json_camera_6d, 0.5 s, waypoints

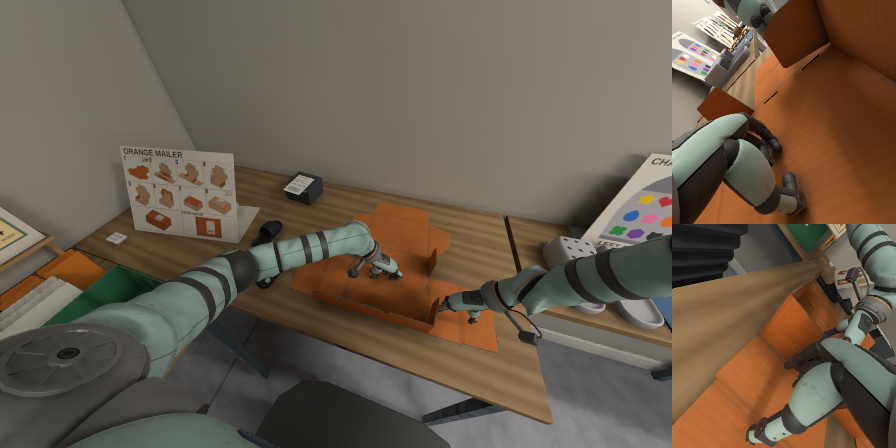R 298 235 573, 8 68 73, -94 -18 27, 51, tips 13 -4 104, 13 82 105, 5 37 62. L 145 169 681, 1 70 72, -100 -5 7, 15, tips 12 -20 88, 15 -58 88, 5 -36 61. Base. Camera 1425, -3 -70 -71
{"right": {"position": [0.298, 0.235, 0.573], "rotation": [-0.320, 0.708, -0.629, -0.944, -0.185, 0.273], "gripper": 0.051, "thumb": [0.013, -0.004, 0.104], "index": [0.013, 0.082, 0.105], "middle": [0.005, 0.037, 0.062]}, "left": {"position": [0.145, 0.169, 0.681], "rotation": [-0.081, 0.717, -0.693, -0.997, -0.048, 0.067], "gripper": 0.015, "thumb": [0.012, -0.020, 0.088], "index": [0.015, -0.058, 0.088], "middle": [0.005, -0.036, 0.061]}, "base": [0.000, 0.000, 0.000]}

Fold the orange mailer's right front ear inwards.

{"right": {"position": [0.249, 0.231, 0.581], "rotation": [-0.315, 0.493, -0.811, -0.949, -0.168, 0.267], "gripper": 0.051, "thumb": [0.013, -0.004, 0.104], "index": [0.012, 0.084, 0.105], "middle": [0.005, 0.037, 0.062]}, "left": {"position": [0.142, 0.177, 0.690], "rotation": [-0.079, 0.714, -0.695, -0.997, -0.053, 0.059], "gripper": 0.019, "thumb": [0.013, -0.017, 0.090], "index": [0.013, -0.061, 0.091], "middle": [0.005, -0.037, 0.060]}, "base": [0.000, 0.000, 0.000]}
